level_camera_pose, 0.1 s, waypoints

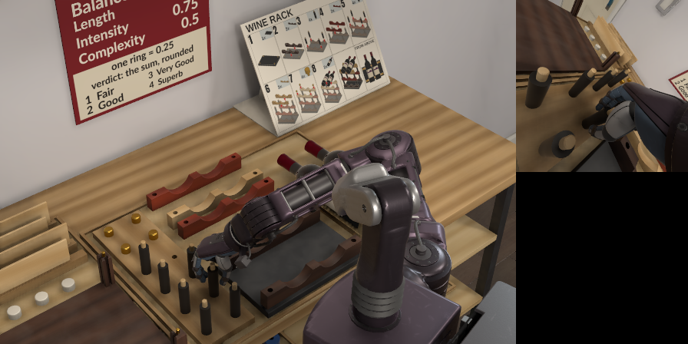R -94 1139 1147, 0 100 0, -94 -1 34, 26, tips 13 20 104, 20 58 105, 6 58 105, -8 34 55, -18 32 50. Base. Camera 1209, 0 61 79, 100 1 0
R476785537500600500406499534026t500500500i500500500m500500500r500500500l500500500 B500500500

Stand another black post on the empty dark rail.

R476786537500600500406500535016t500505500i500494500m500494500l500500499
